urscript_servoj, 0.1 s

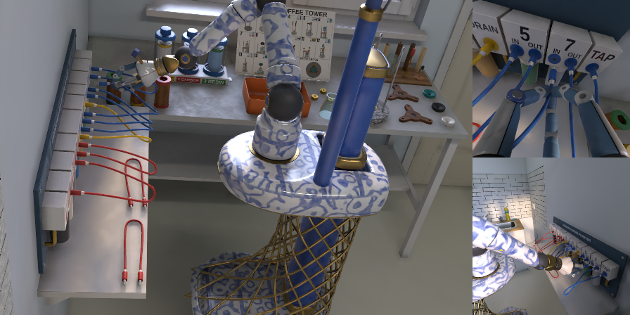R joints 89 49 55 123 -36 -19 86, 556 -264 185, 88 -1 -47, -15 -95 -26, 0, tips 0 -9 145, 5 5 145, -6 3 143. Torso joints 562. Base. Camera 508 1518 1253, -17 -79 -59, -98 11 14
servoj([1.5491, 0.8608, 0.9625, 2.1425, -0.6317, -0.3330, 1.4996])
rq_move(255)
set_thumb([0.000, -0.009, 0.145])
set_index([0.005, 0.005, 0.145])
set_middle([-0.006, 0.003, 0.143])
set_torso([0.562])
set_base([0.000, 0.000, 0.0000])

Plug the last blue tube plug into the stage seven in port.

servoj([1.5211, 0.8727, 0.9353, 2.1481, -0.6259, -0.4114, 1.4654])
rq_move(240)
set_thumb([0.000, 0.008, 0.136])
set_index([-0.013, -0.008, 0.130])
set_middle([0.011, -0.007, 0.131])
